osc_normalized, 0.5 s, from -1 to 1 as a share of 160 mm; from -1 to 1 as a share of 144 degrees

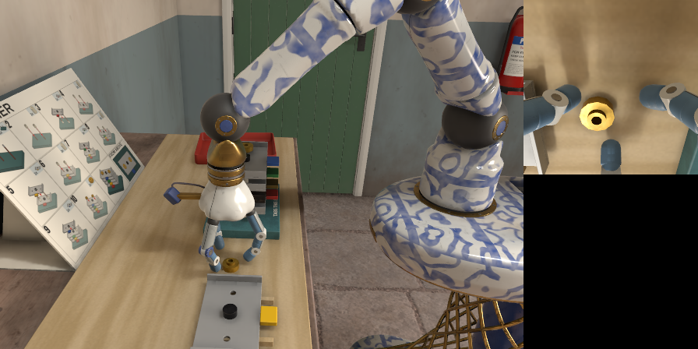R 515 175 35, 0 0 -100, -48 -88 0, 53, tips 0 -35 147, 30 17 147, -30 18 147. Base. Camera 440 758 487, 3 -89 -45, -100 -4 2

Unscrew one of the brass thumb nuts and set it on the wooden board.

[0.002, 0.002, -0.075, 0.000, 0.000, 0.000, 0.25, 0.000, 0.000, 0.000, 0.000, 0.000, 0.000, 0.000, 0.000, 0.000, 0.000, 0.000, 0.000]
